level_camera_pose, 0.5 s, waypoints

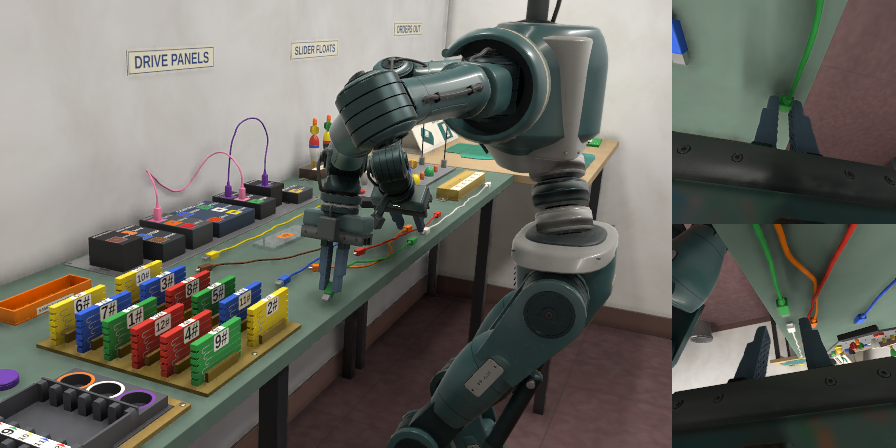R 172 432 1528, 30 72 63, -91 1 42, 34. L 9 449 1201, -8 98 -18, 90 -1 -44, 13. Base. Camera 1282, 1 28 96, 100 -4 0
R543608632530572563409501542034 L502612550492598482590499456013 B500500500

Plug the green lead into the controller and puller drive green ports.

R543609632530571564409501542034 L502612550493598484590499456000
